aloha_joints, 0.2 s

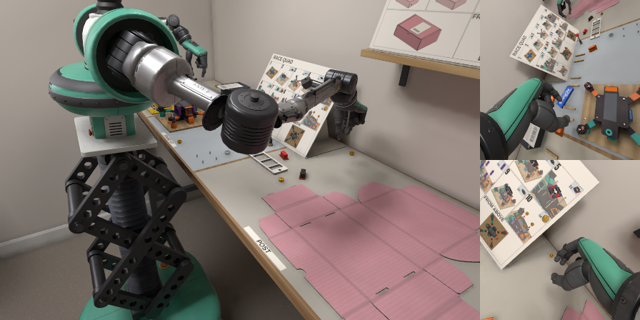R joints 56 61 -51 90 75 -51 -2, 590 -302 113, 9 5 -99, 91 40 10, 24, tips 15 27 124, 24 65 125, 6 66 125, -10 40 66, -21 39 59. L joints 101 101 -94 118 112 -62 -38, 382 354 185, 0 0 -100, -63 77 0, 21, tips 15 -22 125, 15 -72 125, 6 -43 74, -10 -40 66, -22 -39 60. Torso joints 297. Base. Camera -103 -944 494, 41 78 -47, 88 -47 -1
[1.757, 1.760, -1.638, 2.060, 1.959, -1.088, -0.672, 0.22, 0.015, -0.022, 0.125, 0.015, -0.072, 0.125, 0.006, -0.043, 0.074, -0.010, -0.040, 0.066, -0.022, -0.039, 0.060, 0.973, 1.063, -0.891, 1.566, 1.305, -0.895, -0.043, 0.25, 0.015, 0.027, 0.124, 0.024, 0.065, 0.125, 0.006, 0.066, 0.125, -0.010, 0.040, 0.066, -0.021, 0.039, 0.059, 0.297, 0.000, 0.000, 0.000]

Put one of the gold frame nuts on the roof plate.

[1.757, 1.761, -1.639, 2.059, 1.961, -1.088, -0.674, 0.22, 0.015, -0.021, 0.125, 0.015, -0.072, 0.125, 0.006, -0.044, 0.074, -0.010, -0.040, 0.066, -0.021, -0.039, 0.060, 1.024, 0.875, -0.926, 1.378, 1.109, -0.853, 0.085, 0.25, 0.015, 0.027, 0.124, 0.024, 0.066, 0.125, 0.006, 0.067, 0.125, -0.010, 0.040, 0.065, -0.021, 0.039, 0.059, 0.297, 0.000, 0.000, 0.000]
